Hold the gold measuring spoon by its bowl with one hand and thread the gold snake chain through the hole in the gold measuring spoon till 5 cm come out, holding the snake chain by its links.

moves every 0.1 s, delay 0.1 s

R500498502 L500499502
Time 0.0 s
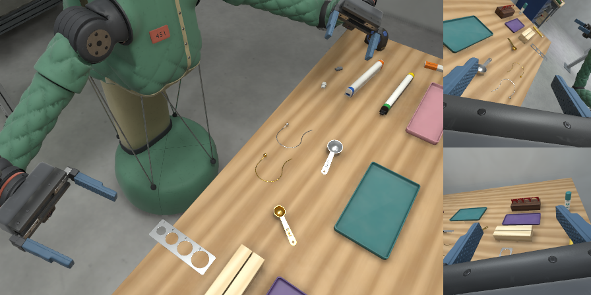C552 R456631310591519464463500407110e341718372 L585638436465533412410463521110e613702579

Le502493504
Le505481514
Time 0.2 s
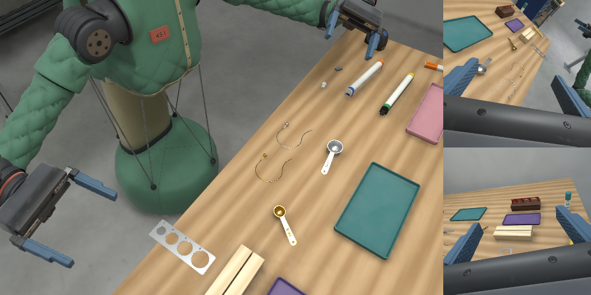C552 R456631310591520464463500407110e341718372 L585638436465533412410463521110e613702579

Le506474519
Le506470520
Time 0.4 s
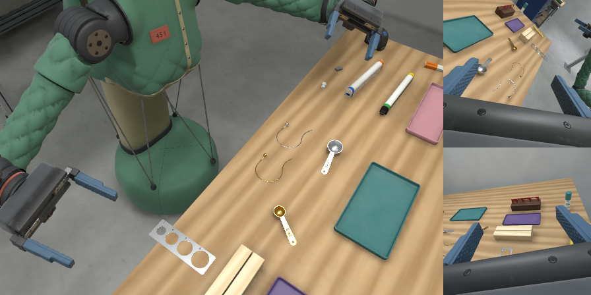C552 R456631310591520464463500407110e341718372 L585638436466533412410463521110e614699582

Le506469520
Le505471517
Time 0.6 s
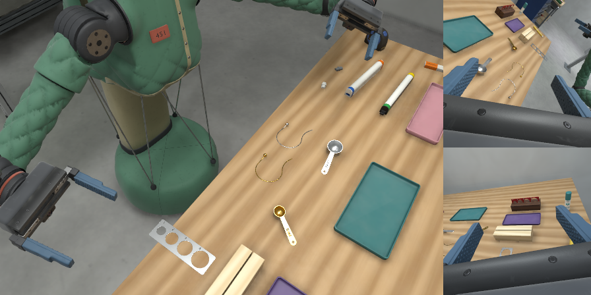C552 R456630310591520464463500407110e341718372 L585638436465533412410463521110e615692587

Le503475514
R500498501 L500498501e503473513
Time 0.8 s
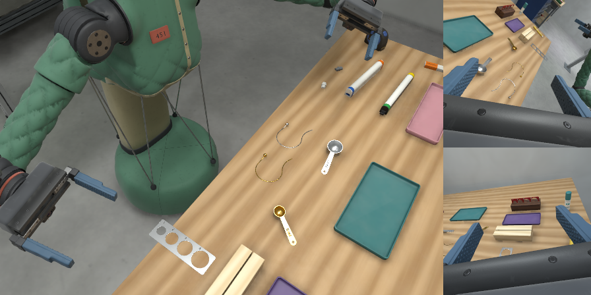C552 R456631310591520464463500407110e340718372 L585638436465533412410463521110e617686591

Le503473513
Le502474510
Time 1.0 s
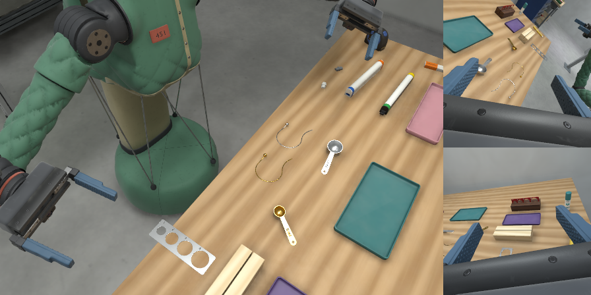C552 R456631310591520464463500407110e341718372 L585638436465533412410463521110e617680594

Le502476510
Le501476509
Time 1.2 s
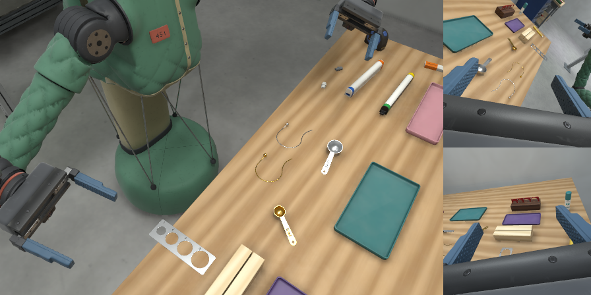C552 R456630310591520464463500407110e341718372 L585638436465533412410463521110e617674597

Le501479508
Le500477506
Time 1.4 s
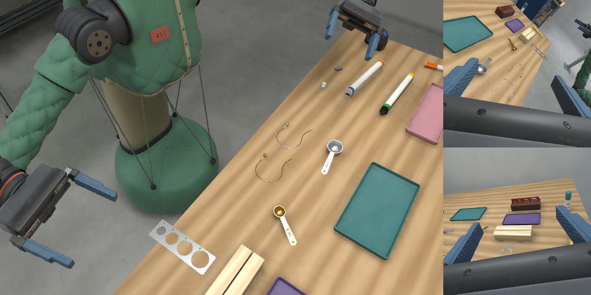C552 R456631310591520464463500407110e341718372 L585638436465533412410463521110e618668600

Le500479505
Le500478504
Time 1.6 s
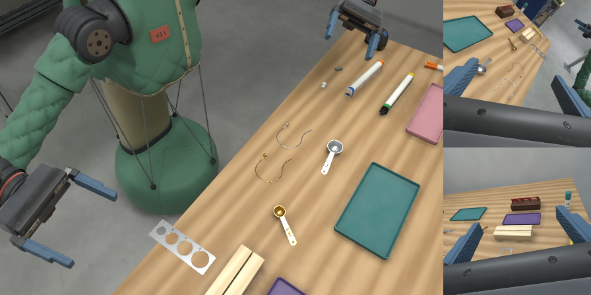C552 R456630310591520464463500407110e341718372 L585638436465533412410463521110e617663602

Le500481504
Le500482503
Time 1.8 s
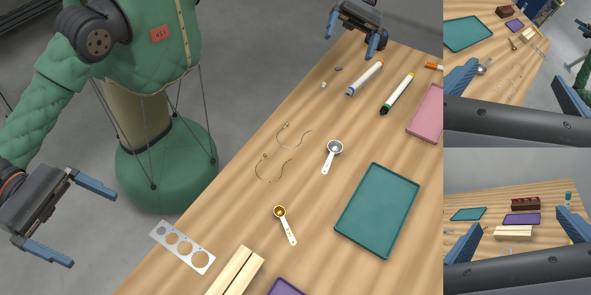C552 R456631310591520464463500407110e341718372 L585638436465533412410463521110e617658604

Re500498498 Le499482503
Le500482503
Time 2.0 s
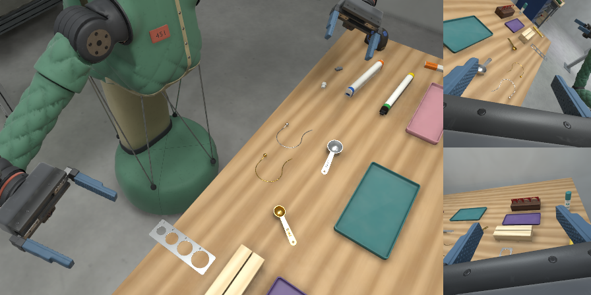C552 R456631310591520464463500407110e341718372 L585638436465533412410463521110e617654605

Re499498499 Le499482502
Le499482501
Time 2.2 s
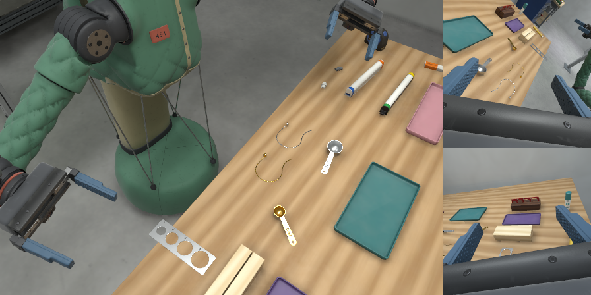C552 R456631310591520464463500407110e341718372 L585638436465533412410463521110e617650606

Le499482502
L500499502
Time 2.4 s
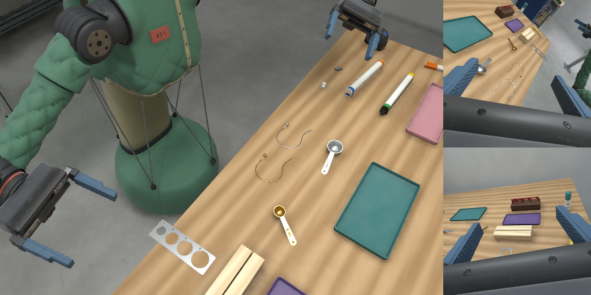C552 R456631310591520464463500407110e340718372 L585638436465533412410463521110e616646607

hold
hold
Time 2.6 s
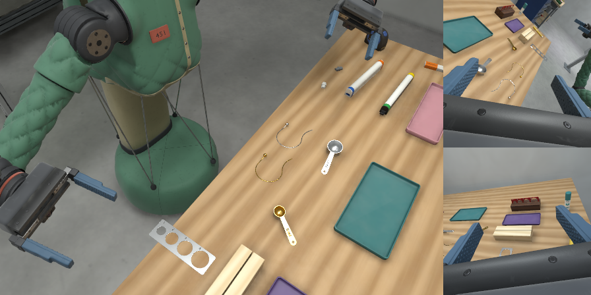C552 R456630310591520464463500407110e340718372 L585638436465533412410463521110e616643608

hold
hold
R502500504501500502500 L497500497500499499500
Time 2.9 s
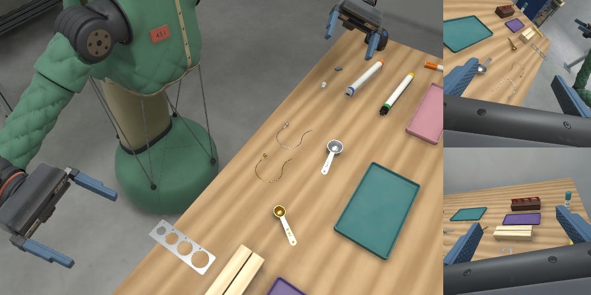C552 R456631310591520464463500407110e340718372 L585638436465533412410463521110e616643608

R505502507502501504500 L493502491500498498493
R509505511503502508500 L487506482501496497500
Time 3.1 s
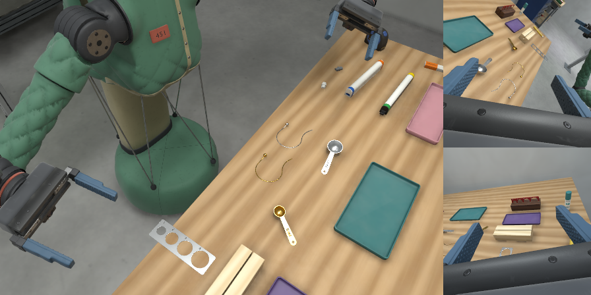C552 R456631310591521464463500407110e340717372 L585639436466534412409463521110e616643607

R514508515505502511500 L482509474503495497486e510481469
R517510519507502514500 L477511466503493495500e511473458
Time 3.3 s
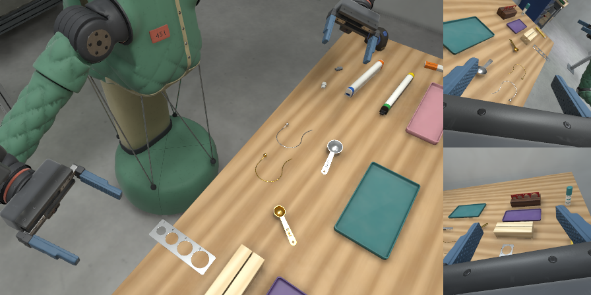C552 R458632312589526464462501407110e338714371 L583640432469535412408465518107e617641604

R519512522508503516500 L474513462503492494493
R520512523508503517500 L472514460503492494500
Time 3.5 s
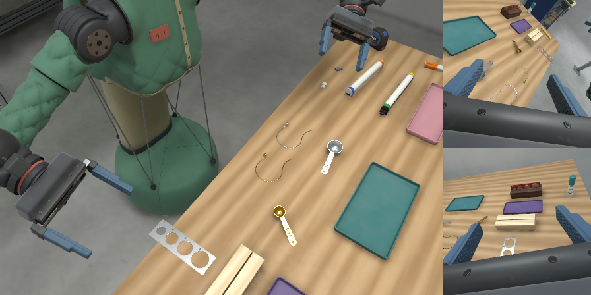C552 R462635315586537464461501408110e335706368 L578643424474538411406467513096e619635596

R520511524508503517500 L473514460503491494492
R520511524508503516500 L474515461503491494500e508494434
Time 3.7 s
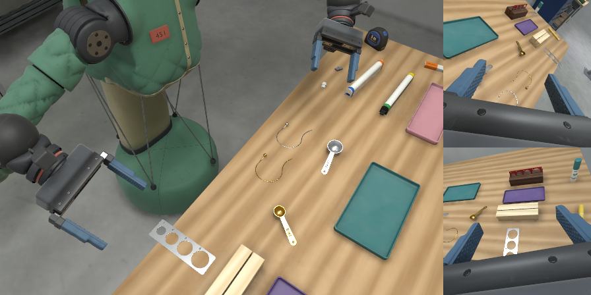C552 R466638320579549464458502409110e332693365 L572646416481541411404471507089e622631584

R520511524507503516490e491415486 L473514461503491494493
R518510522505502512500e494424491 L476511466503493495500
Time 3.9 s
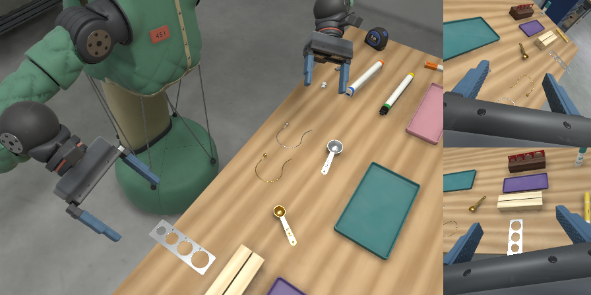C552 R471641324572560466456502410110e329679361 L567649407488544411403475500081e624629572

R515508519503502507500 L481509473503494496500
R515507519502502505479 L483508476502494496493
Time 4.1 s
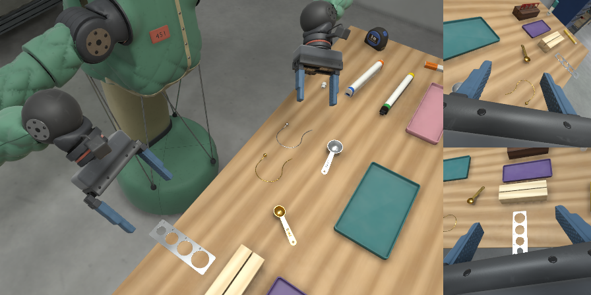C552 R475643329565568467454501411100e328663359 L562652399495546411402479495074e624628559

R521507523500503502500e495406508 L480509472502494495500
R528510528498504498474e506408508 L477511467503493495493e492500436
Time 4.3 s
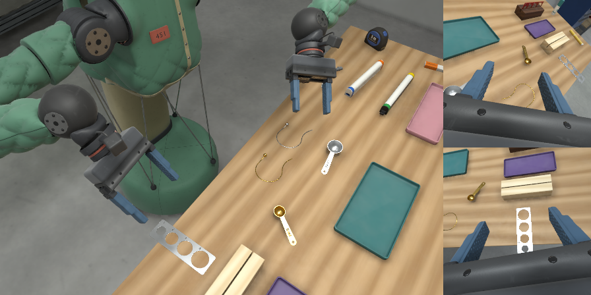C552 R478646332561572467452501412080e326647360 L558654393500548412402482490067e624629549

R534513531497505495500e518417504 L474513462503492495500e488497430
R537515533495505493481 L473514460503491494493e483497427
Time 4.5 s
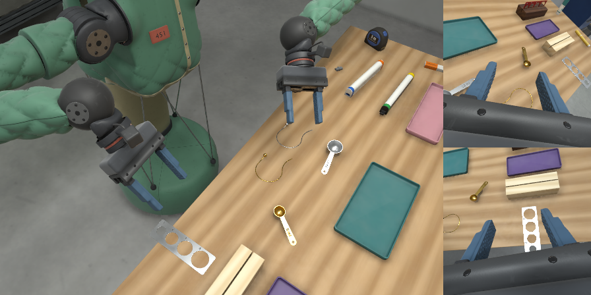C552 R484648337560571464449500414058e326628362 L553657386506550413402486485060e623629537

R536520530495503492500 L474514461503491494500e480498430
R532525524496502493497 L474515462503492494497e477499433
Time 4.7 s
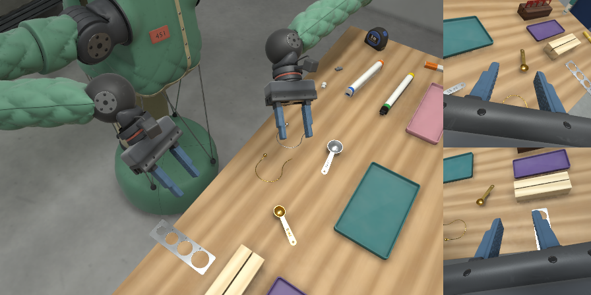C552 R491652343561567458445499417039e331612362 L548660377514551415403490479053e619627522

R524528514498502495500 L479519465503493495500e477504441
R518530506 L485524469502495496500e480511452
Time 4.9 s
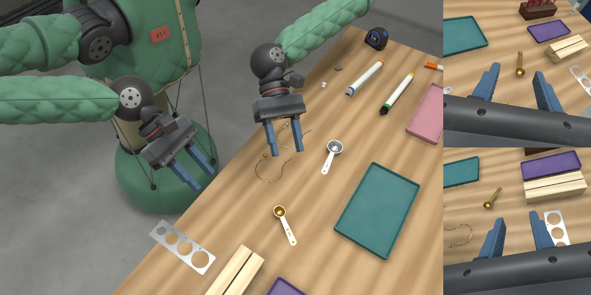C552 R498657348563563455443499418036e339604360 L542664369521553418404495473050e614627508

R512525502499500498500 L492529475501497497500e485515465
R507517501 L498530482500498498500e491519477
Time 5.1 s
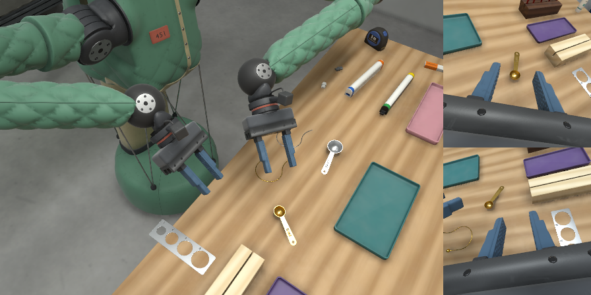C552 R502664349564561454442500419036e346602357 L539669361526554420405499469050e610628498

R503509501 L501525489
L502516494
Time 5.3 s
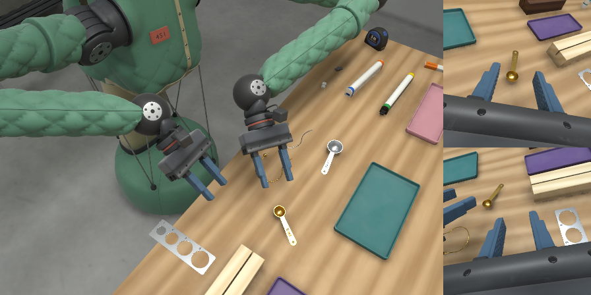C552 R504669349565561453442500419036e348603355 L538676357528553420405500467050e608631493

L501509498
hold
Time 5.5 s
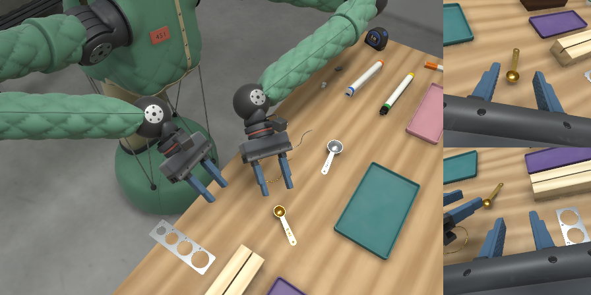C552 R504670349565560453442500419036e348603355 L539680355528553420406500467050e608634491

hold
hold
